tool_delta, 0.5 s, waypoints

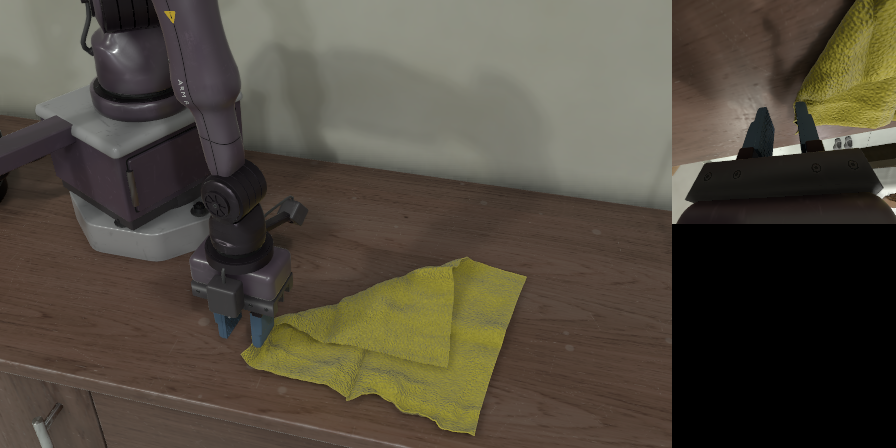R -91 558 544, 0 100 0, 94 0 -34, 30. Camera 1392, 1 61 79, 100 -2 0

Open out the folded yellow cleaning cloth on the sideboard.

R516557475501500546503
